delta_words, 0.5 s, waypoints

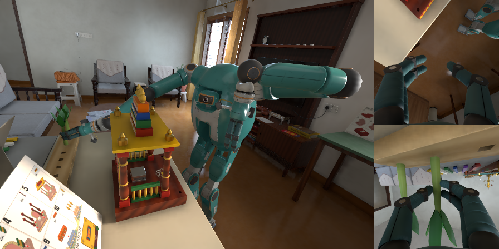R -558 446 780, -93 35 -7, 8 0 -100, 12, tips 0 -15 146, 12 14 147, -12 14 147. L 190 266 529, 0 100 0, 43 0 90, 40, tips 0 29 145, 12 -28 146, -12 -28 146. Base. Camera 539, 5 38 92, 99 -12 0

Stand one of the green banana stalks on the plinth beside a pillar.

R right 1 up 16 close 12t500511495i500491496m500492497 L right 0 close 1t500500500i500500500m500500500 B500500500
